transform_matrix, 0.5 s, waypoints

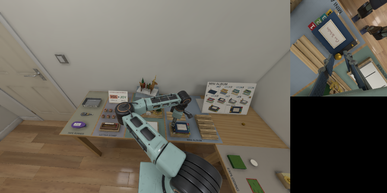R 416 -72 89, 0 0 -100, -91 41 0, 33. Base. Camera 1 139 784, 71 3 -71, 5 -100 0
matrix: -0.408 -0.913 -0.001 0.416 -0.913 0.408 0.003 -0.072 -0.003 0.002 -1.000 0.089; gripper: 0.033
base: 0.000 0.000 0.000

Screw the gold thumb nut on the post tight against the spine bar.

matrix: -0.023 -1.000 0.002 0.416 -1.000 0.023 0.005 -0.072 -0.005 -0.002 -1.000 0.089; gripper: 0.010
